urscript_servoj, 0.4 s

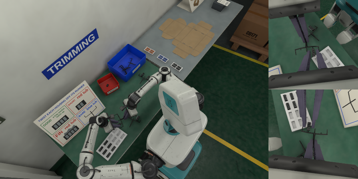R joints 75 21 -80 111 71 -80 23, 403 44 854, 14 32 -94, 91 -41 0, 5. L joints 103 47 -111 104 121 -65 112, 407 122 871, -19 -41 -89, -91 41 0, 23. Torso joints 303. Base. Camera 22 319 2141, 33 -34 -88, -77 -63 -4
servoj([1.3078, 0.3690, -1.3983, 1.9445, 1.2349, -1.3948, 0.3927]) # right
rq_move(244) # right
servoj([1.7921, 0.8201, -1.9364, 1.8185, 2.1115, -1.1331, 1.9592]) # left
rq_move(210) # left
set_torso([0.303])
set_base([0.000, 0.000, 0.0000])

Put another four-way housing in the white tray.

rq_move(255) # right
servoj([1.7859, 0.8137, -1.9422, 1.8276, 2.0963, -1.1164, 1.9778]) # left
rq_move(255) # left
set_base([0.000, 0.000, -0.0003])
